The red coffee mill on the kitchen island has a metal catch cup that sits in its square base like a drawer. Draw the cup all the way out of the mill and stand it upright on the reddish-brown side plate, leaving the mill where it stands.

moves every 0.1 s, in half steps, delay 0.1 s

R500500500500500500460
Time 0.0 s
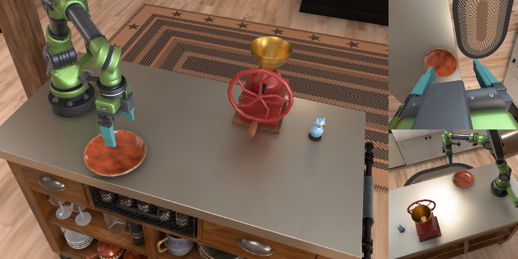C545 R455678427500600500468500405094e412614492

R504500509501500498460
R510502524499500498460
R520506545497500495500
R529508565496500491460
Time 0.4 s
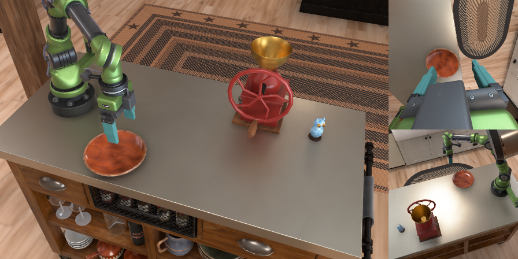C545 R456679431501600499468500405080e411613493

R535508581497500489470
R540510591497500489500
R547512597495500488500
R548512599496500486500
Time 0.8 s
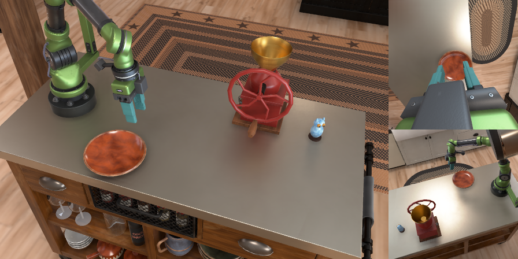C545 R464681449510599497468500405043e407608504

R549510598496500486500
R551510596496500486500
R554510595498500487500
R556510593498500487500
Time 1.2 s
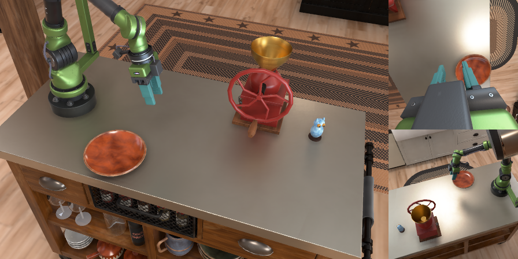C545 R477684473521597493468500405043e401605516

R558512592496500486500
R563512591496500486500
R566510586496500486500
R570512583496500486500
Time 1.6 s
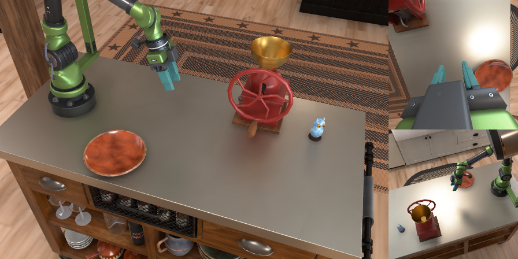C545 R489686490530595490468500405043e401605518

R575512578496500486500
R581512574496500486500
R584514568496500486500
R586522563496500486500
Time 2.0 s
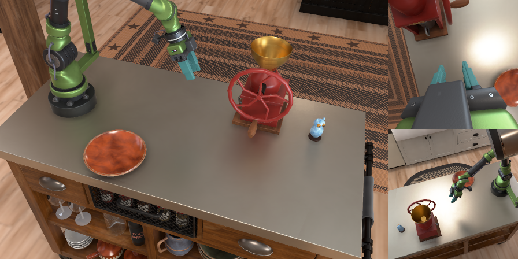C545 R508689509540591486468499405043e413607518

R587532552498500487500
R586540542498500487500
R581550530496500486500
R574558518496500486500
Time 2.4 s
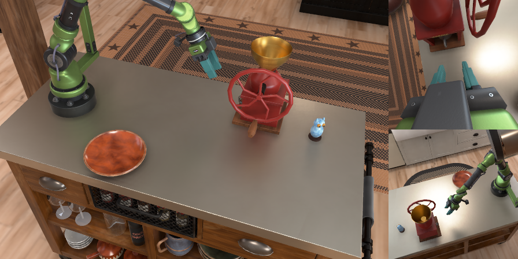C545 R526698519548586483468500405043e429614521

R565560505497500489500
R556560493498500491500
R543550490498500493500
R528536489
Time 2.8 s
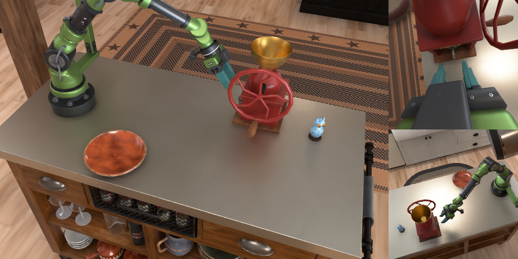C545 R537709520553583482468500405043e439621523

R514520489
R504508493
hold
hold
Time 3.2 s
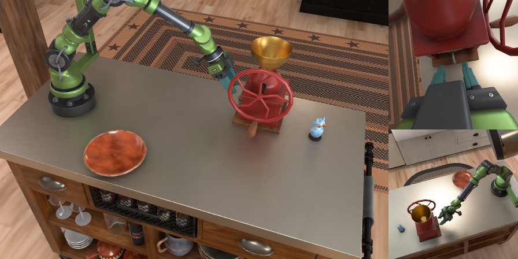C545 R540713519554582482468500405043e443625523

hold
R500500500
R502504501
R507514498
R512526495
R515534492
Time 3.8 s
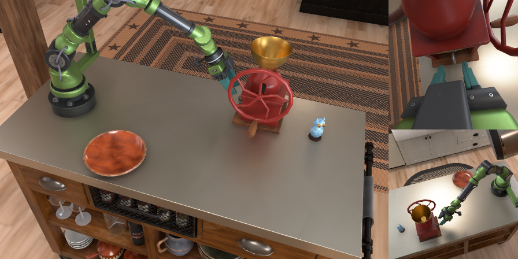C545 R541714518554582482468500405043e444626523

R517538492
R514534494
R512524495
R507514498
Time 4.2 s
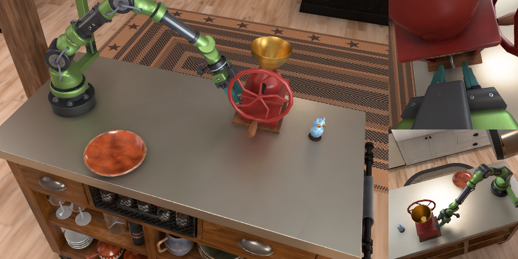C545 R544723517554582482468500405043e449632523

R502504499
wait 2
R500500500500500500460
R500500500500500500460
R500500500500500500460
hold
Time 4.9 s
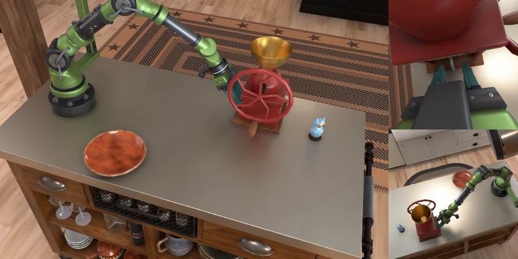C545 R545724517554582482468500405042e450632523

R500500500500500500464
hold
hold
hold
